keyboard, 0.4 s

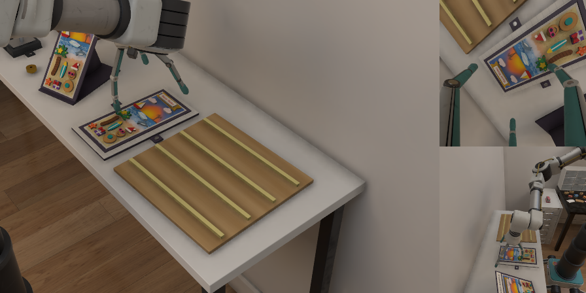R -172 867 1249, 17 97 14, -93 11 36, 175, tips 0 -96 200, 83 48 200, -83 48 200. Base. Camera 925, 0 65 76, 100 0 0

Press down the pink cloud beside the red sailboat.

> f4
